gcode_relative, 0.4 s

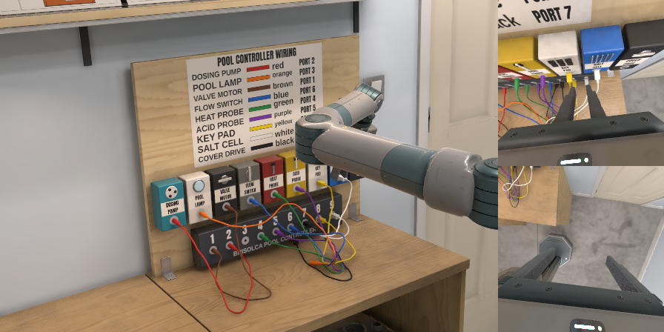R 424 -378 560, 0 0 -100, 0 -100 0, 128. L 775 32 205, 43 2 -90, 5 -100 0, 26. Base. Camera -643 1184 783, 82 -49 -29, -53 -85 -5

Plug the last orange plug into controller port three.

T2 G91 G1 X-34.4 Y57.1 Z-1.5 A0.1 B0.1 C3.1 S25.9
